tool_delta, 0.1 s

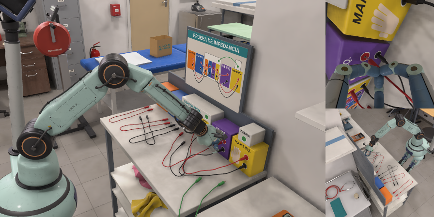R 247 731 1044, 54 75 39, -70 66 -29, 2, tips 0 -8 131, 8 3 133, -9 3 133. Camera 1677, 0 47 88, 100 -1 0

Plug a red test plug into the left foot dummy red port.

R498497505500500500498t500501499i495498496m506498496
